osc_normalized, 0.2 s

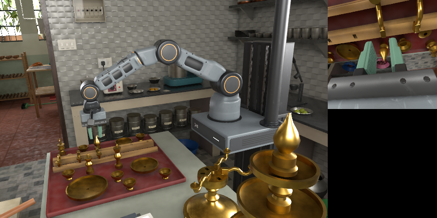R 645 -68 116, 0 -5 -100, 100 0 0, 26. Base. Camera 727 946 528, -34 -89 -31, -93 37 -3

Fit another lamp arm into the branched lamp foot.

[0.004, -0.003, -0.114, 0.007, 0.002, 0.009, 0.44, 0.000, 0.000, 0.000]
